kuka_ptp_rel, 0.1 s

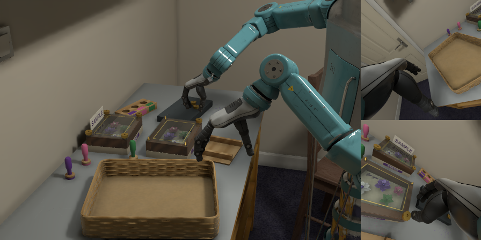R joints 68 63 -90 106 32 -73 100, 479 -389 906, 0 -1 -100, 75 -66 0, 35, tips 15 22 124, 23 72 125, 6 72 125. L joints 44 43 -32 123 37 -98 45, 478 233 1056, 0 0 -100, -100 0 0, 96, tips 15 12 123, 21 -106 124, 4 -106 125. Torso joints 376. Base. Camera 646 1108 1547, -7 -91 -42, -100 8 -1

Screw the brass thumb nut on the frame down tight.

R: PTP_REL {A1 -1.02, A2 -0.31, A3 -0.28, A4 0.45, A5 -1.14, A6 -0.12, A7 1.31}
R: GRIP(34.1)
R: SET_thumb({thumb_x -0.1, thumb_y 1.2, thumb_z 0.0})
R: SET_middle({middle_x 0.0, middle_y -2.2, middle_z -1.1})
